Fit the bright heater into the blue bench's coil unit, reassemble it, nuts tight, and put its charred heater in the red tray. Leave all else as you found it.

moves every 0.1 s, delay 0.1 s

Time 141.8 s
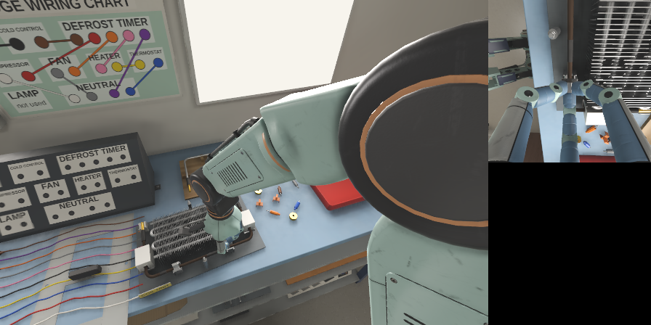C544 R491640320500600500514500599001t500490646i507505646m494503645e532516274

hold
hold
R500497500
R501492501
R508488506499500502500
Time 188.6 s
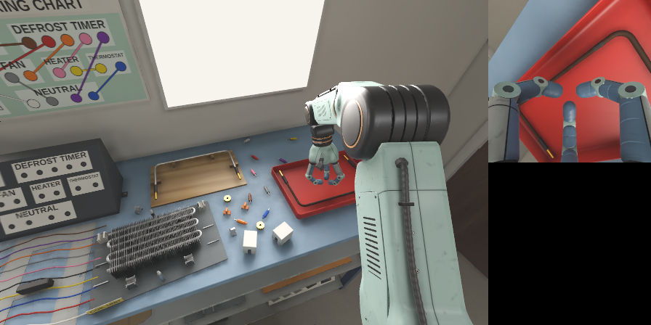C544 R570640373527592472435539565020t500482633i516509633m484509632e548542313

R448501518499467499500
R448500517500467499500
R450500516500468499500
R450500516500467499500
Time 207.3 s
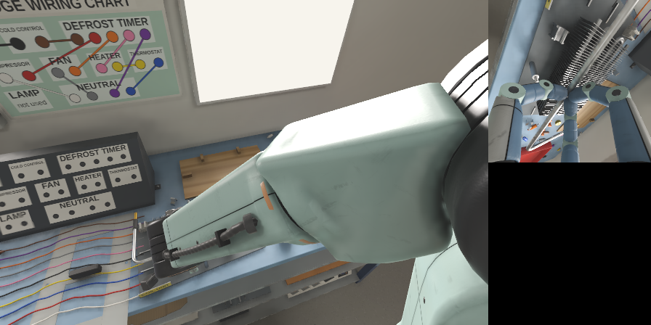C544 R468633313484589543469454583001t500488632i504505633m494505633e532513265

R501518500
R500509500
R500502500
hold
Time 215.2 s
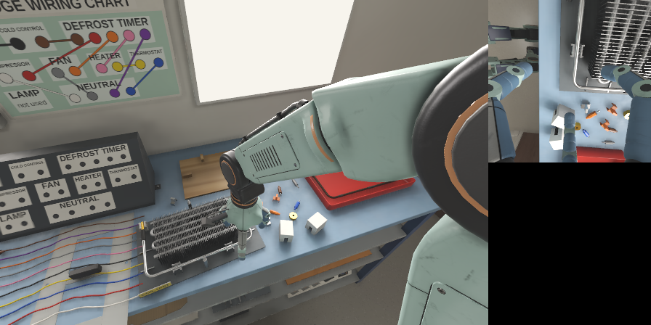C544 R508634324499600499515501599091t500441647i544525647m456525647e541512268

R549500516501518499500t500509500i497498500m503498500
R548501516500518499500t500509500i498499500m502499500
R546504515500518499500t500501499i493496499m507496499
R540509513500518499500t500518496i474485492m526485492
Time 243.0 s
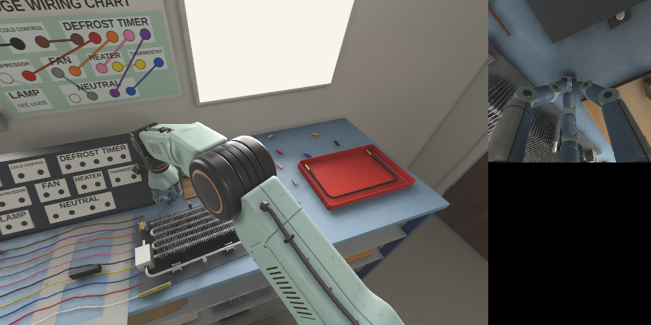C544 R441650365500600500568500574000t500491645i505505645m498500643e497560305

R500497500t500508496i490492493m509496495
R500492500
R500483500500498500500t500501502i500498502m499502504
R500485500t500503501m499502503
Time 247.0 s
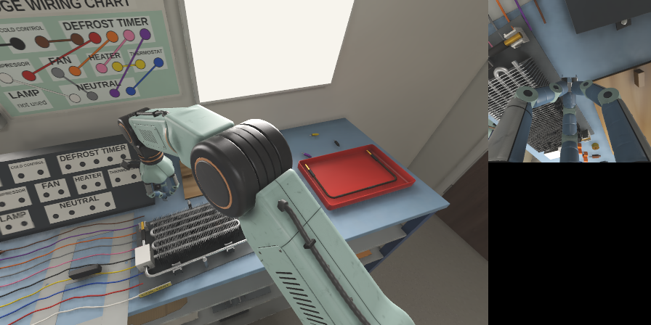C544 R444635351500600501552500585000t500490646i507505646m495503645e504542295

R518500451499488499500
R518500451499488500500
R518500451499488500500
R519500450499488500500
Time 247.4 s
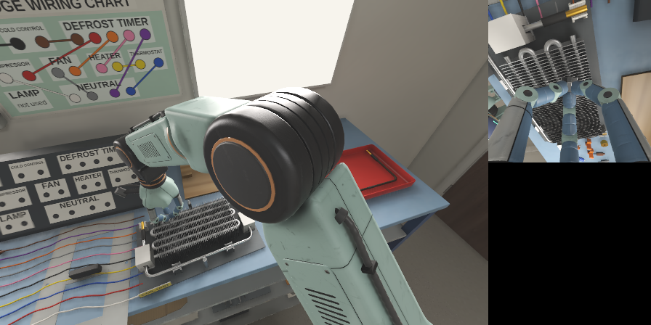C544 R451635333499600501537500593001t500490646i507505646m495503645e512529284

R518500451499489499500i488487490
R516503456499489499500
R514508462500489500500m507496496
R509513476500492500500
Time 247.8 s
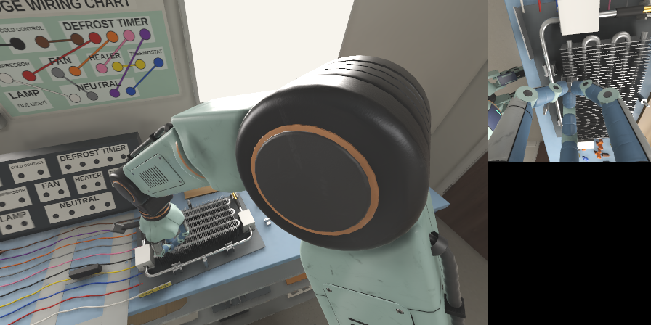C544 R458636313500600500521500598000t500490646i508505646m495502645e518521275

R503517490499496499500
R500513499
Ri490487491m506497497
R500501500t501508496i493490494m502499499
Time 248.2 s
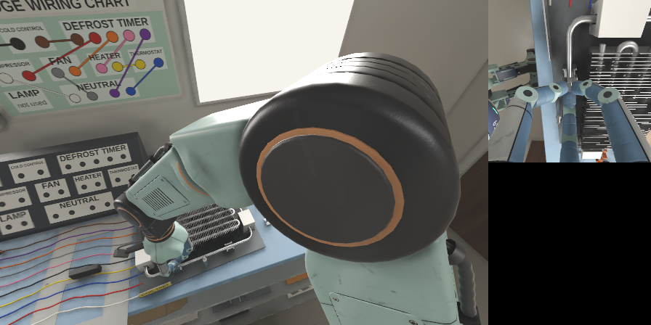C544 R459641308500600500515500599001t500490646i507505646m495503645e517522275

Rt501508496
Rt501509495i492489493
Rt501510495
R500500500501499499500
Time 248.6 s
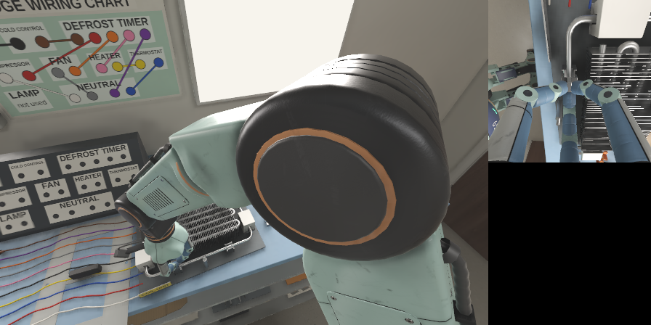C544 R459642308500600500516500599002t500490646i508505646m494503646e516522276

R498500499503499493500
R496500498505500488500
R495502498506500485500
R496503498505500487500
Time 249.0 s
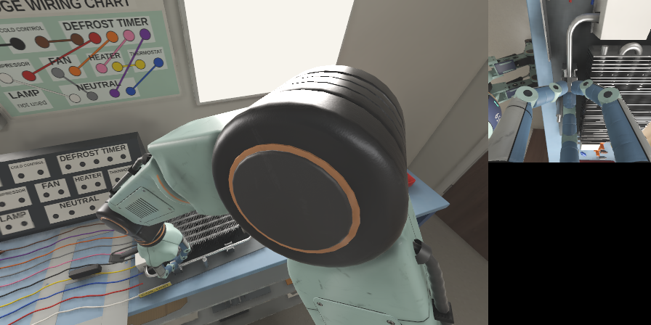C544 R458642308515599506514492599002t500490646i508505646m494503646e510525276

R498503499503500492500
R499503500
R498502499
R497501499500500502500
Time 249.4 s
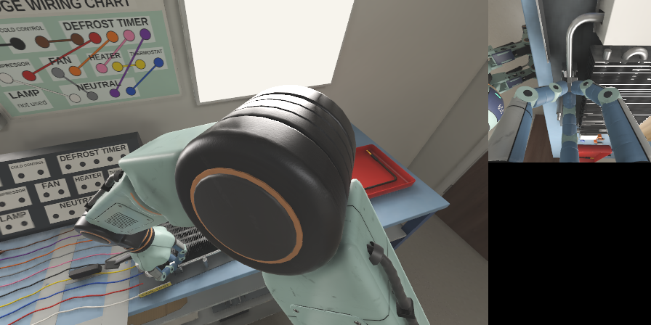C544 R457643307522597508513488598002t500490646i508505646m494503646e506528276

R500501500497500508500
R505502502494500513500
R507502502494500515500
R506502502495500513500
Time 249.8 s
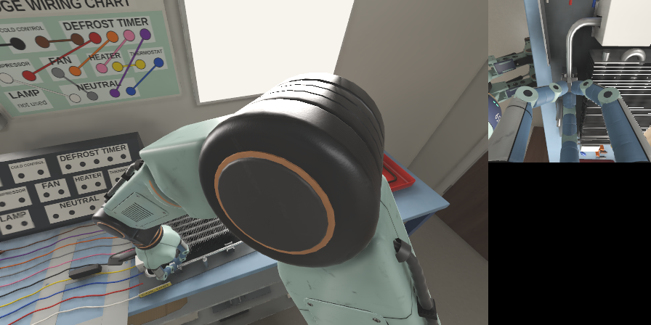C544 R458644308507600503515497599002t500490646i508505646m494503646e512524276

hold
R501500501499500502500
hold
hold
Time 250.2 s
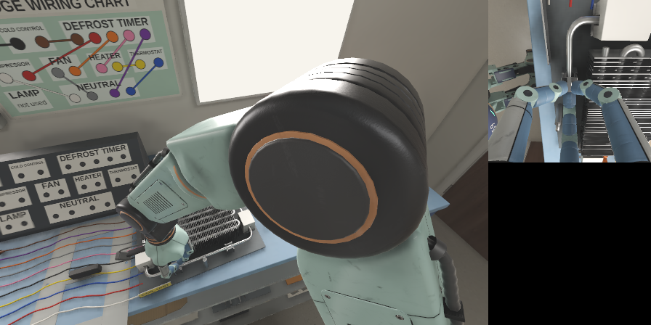C544 R459644308500600500515500599002t500490646i508505646m494503646e515523276

R501503500
R501506500
R500509500
R500511500t501509495i491489493m502498499
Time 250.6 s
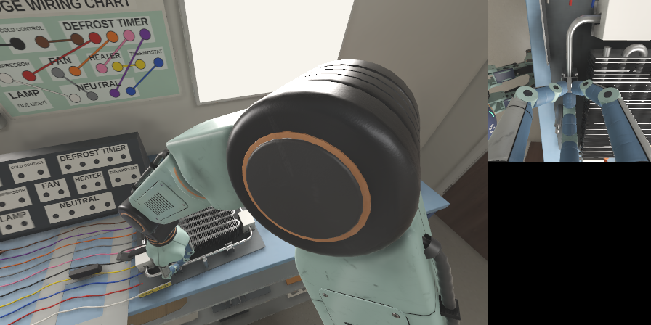C544 R459646308500600500515500599001t500490646i507505646m494503646e514524277

R500513500t501511494i490488492m503497498
R500514500t500510495i488492492m512494492
R500514501m513494492
R500512501
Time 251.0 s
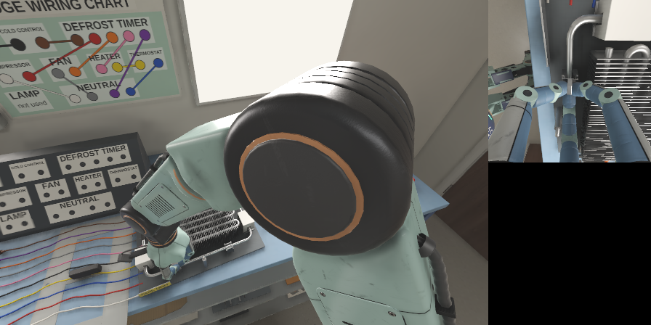C544 R458646308499600501514499599000t500491645i506505645m494503645e514524278

R500506501
R500499501
R500496501
R499495501i487491492m511494493
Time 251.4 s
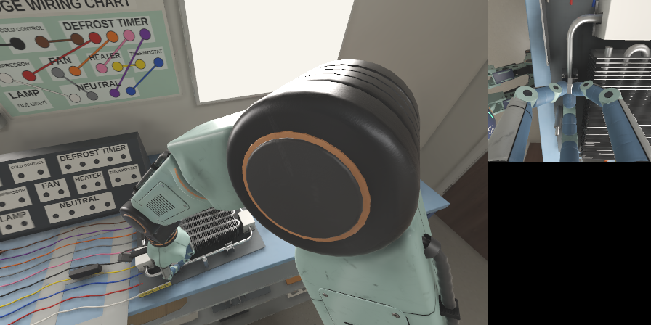C544 R459645308500600500515500599000t500490645i507506645m495503645e515523277

hold
R500499500
hold
hold
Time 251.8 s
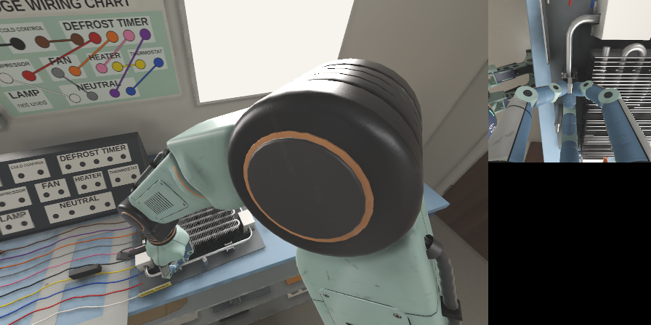C544 R459645308500600500515500599000t500490646i506506645m495502645e515523277

R500501500
R500504500
R500510500
R500515500
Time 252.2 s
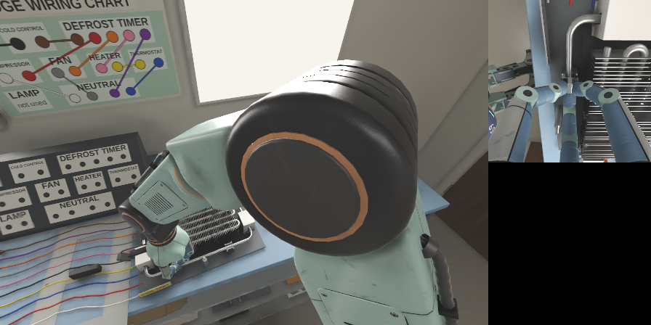C544 R459646308500600500515500599000t500490646i506505645m495502645e514524277

R500518500
R501521500
R501521499
R501519499
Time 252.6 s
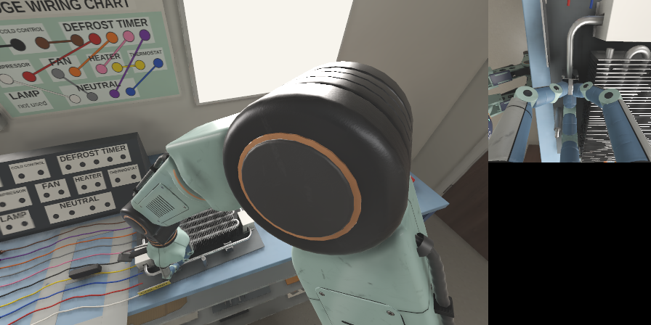C544 R458647309498600502514498599000t500492644i505507645m495503645e514524278

R501509499
R501499498
R501496498
R501495499
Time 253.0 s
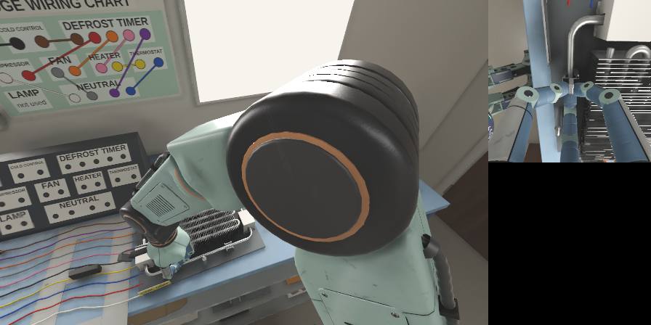C544 R459646308500600501514499599000t500492645i507508646m495503645e515523276

R500495499
Ri486488490m510494493
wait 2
R500497499t500504498i493493495m505497497
R500498499t500501500i500500501m501500500
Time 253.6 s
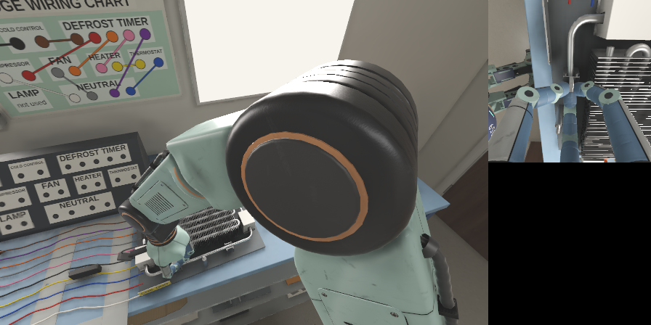C544 R459645308500600500515500599000t500492645i507508647m496503645e515524277

Rt500498500i502501500m498501500
R500495499t500496500i503502500m496502500
R500484499t500490500i509503499m489506500
R503473501t500491501i510502499m489506501
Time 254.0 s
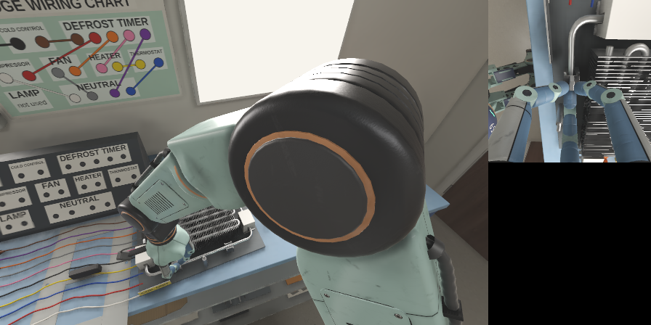C544 R459642308500600500515500599009t500487645i511510647m492505645e516522276

R516472509500499500500i507501499
R531480518t500497501i503499500
R541490524500499500500
R545497526500499500500
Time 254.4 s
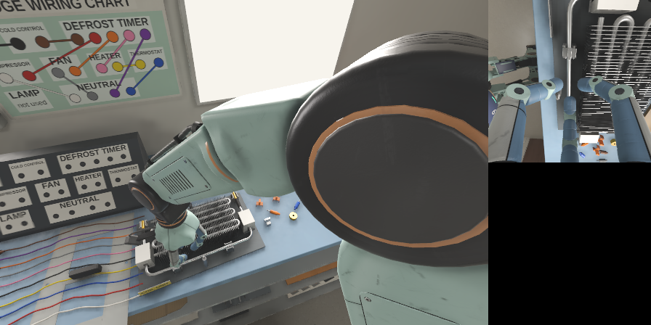C544 R471633314500600500513500599024t500481646i518511646m483510646e526517273

R545500526
R545500527500499499500
R546500527
R546501527501499499500
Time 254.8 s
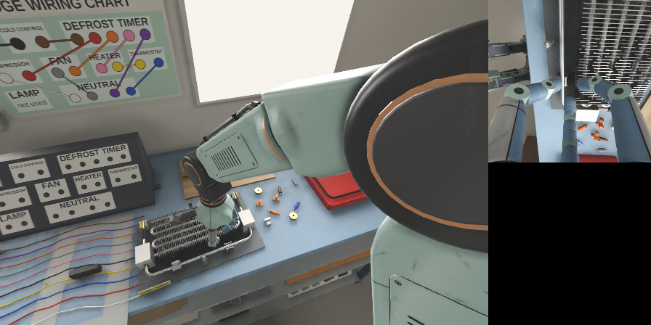C544 R491633325499600499512501599024t500480647i517510646m483510646e534516273

R546501526
R545500526500499499500
R545500527500499499500
R545502527501499499500
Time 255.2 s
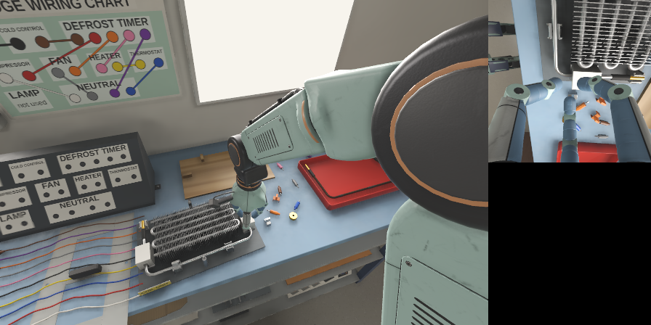C544 R513633338499600499511501599024t500480647i517510646m483510646e539516275

R537512522501499499500
R528522516
R515526509500499499500
R505524503
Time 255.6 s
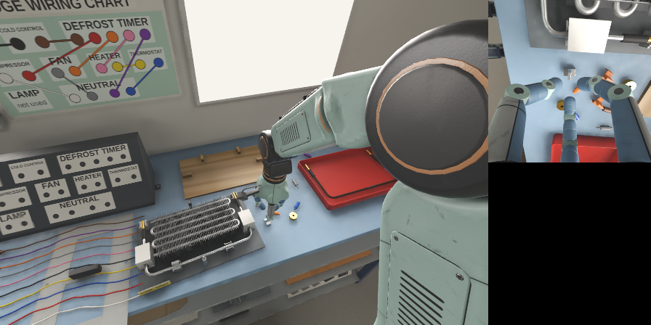C544 R524642343500600499509501600024t500480647i517510646m483510646e540519282

R500515500
R499505499
hold
hold
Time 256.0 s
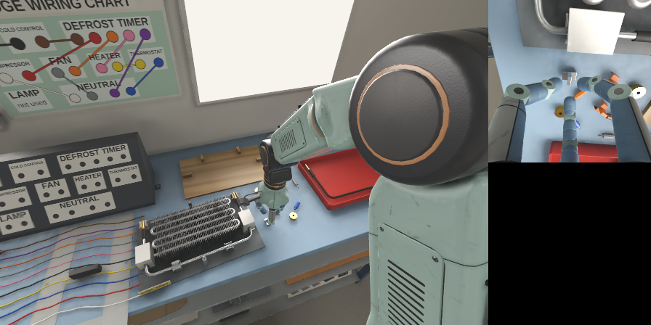C544 R524645343500600500509500600024t500480647i517510646m483510646e539520285

R499505500500501500500t500505500i496498500m504497500
R499511499500502500500
R499512499500502500500t500505500i496498500
R500510500t500505500i496497500m504498500
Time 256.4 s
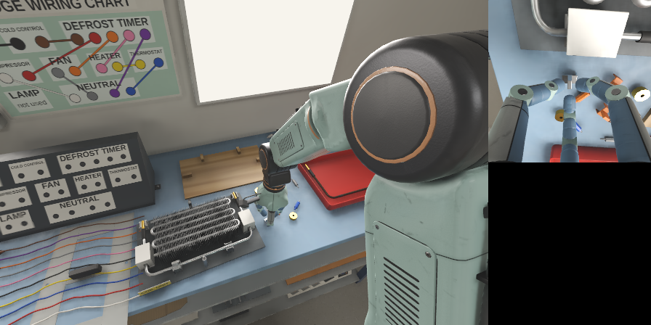C544 R523648343500600500511500599016t500485647i514508647m486508646e538521287

R500507500t500505500i496497500m504498500
Rt500505500i496497500m504498500
R500501500t500505500i495497500m504497500
Rt500500499i499500500m504497500
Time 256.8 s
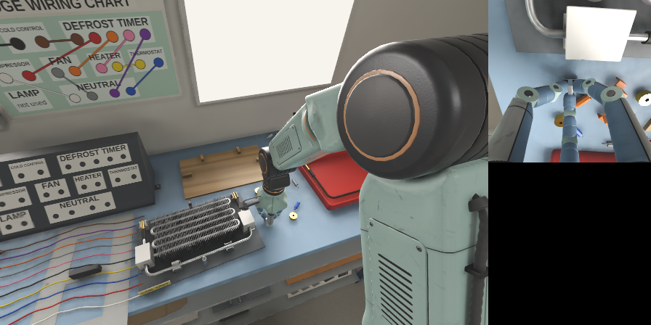C544 R523650343500600500511500599007t500490647i511506647m490506647e538522288

Rt500502498i497498498m503498498
Rt500507496i491494494m508496495
Rt500511495i487492492m511494493
Rt500509496i490493494m508496495
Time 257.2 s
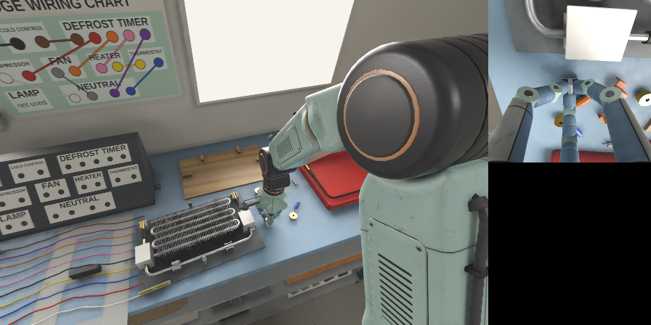C544 R523650343500600500511500599003t500491646i509506646m493504646e538522288

Rt500507497
R500497500
R500492500i491492494
R500481500
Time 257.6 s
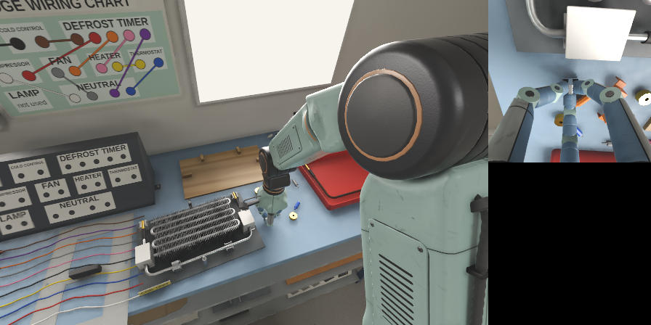C544 R523648343500600500511500599003t500491646i509506646m493504646e538521287

R498472498
R489468491500501500500
R478471483
R467482476500501500500t500508496i490492494
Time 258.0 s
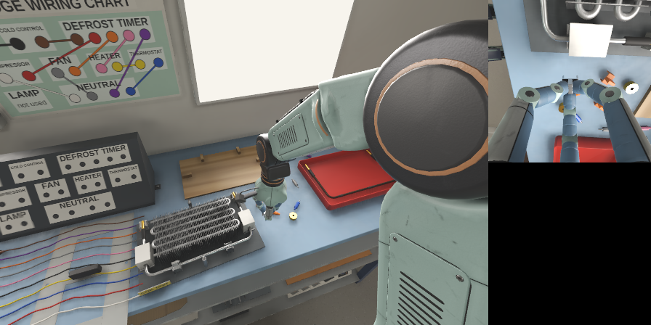C544 R518636339500600500512500599003t500491646i509506646m493504645e540516277

R461494471t500509495i489491492m508495494
R459500469t500510495i487490492m510494494
R460501470499501501500t500511495i487489491
R464506472t500511494m510494494
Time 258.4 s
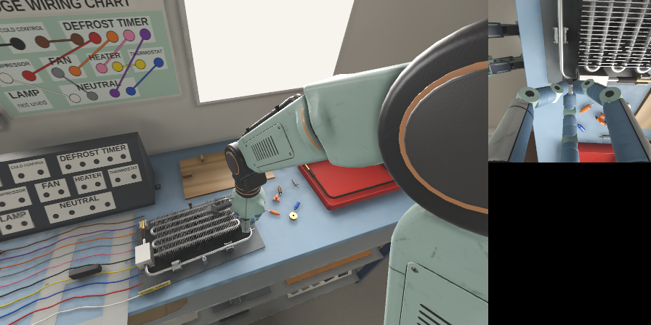C544 R501635327501600500513500599002t500491646i509506646m493504645e537515272

R472511479
R484516488
R495516496
R500511500
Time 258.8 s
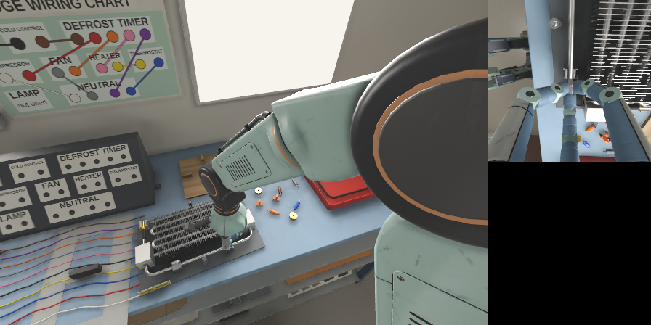C544 R493641321500600500514500599002t500492646i509506646m493504645e533516274

hold
hold
hold
R498500499503500494500
R497501499505500488500
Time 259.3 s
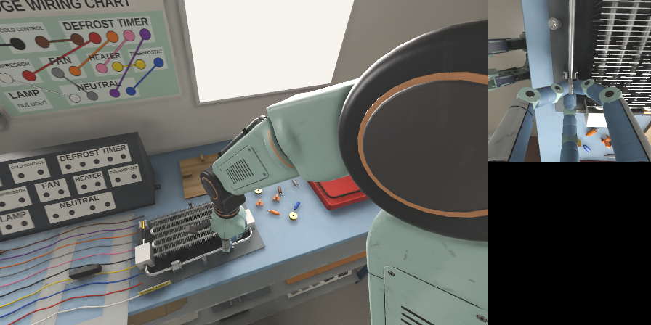C544 R493642321503600501514498599002t500492646i509506646m493504645e531517275

R496503498506500485500
R496504499506500486500i487488490
R497503500504500492500
R499503500
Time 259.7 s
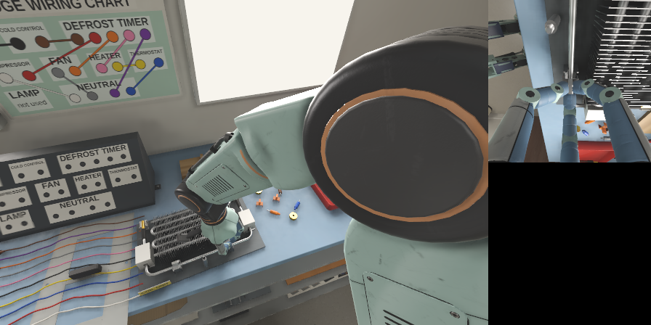C544 R492643321521597508512489599002t500492646i509505646m493504645e525519277

R498502499
R497501498
R499501499497500506500
R503501501495500512500
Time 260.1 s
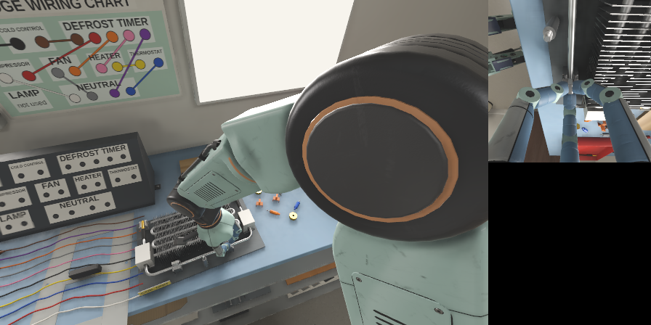C544 R491644320521597508513489599002t500492646i509506646m493504645e526519277

R506501503494500515500t501511494i487487490m509495494
R506502503494500514500
R504502502497500508500
R501500501499500503500
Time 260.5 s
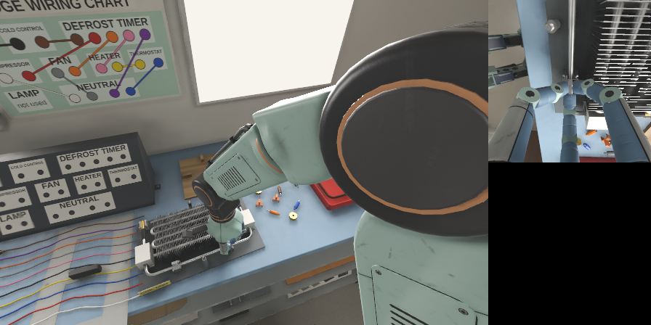C544 R493644321501600500514500599002t500492646i509505646m493504645e531517276

hold
R500500500t501511494i488488490m508495495
hold
hold
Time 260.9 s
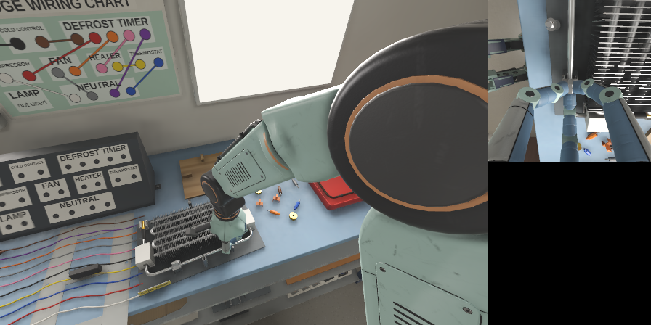C544 R493644321500600500514500599002t500492646i509505646m493504645e531517276

R500503500
R501506500
R501511501
R500516500
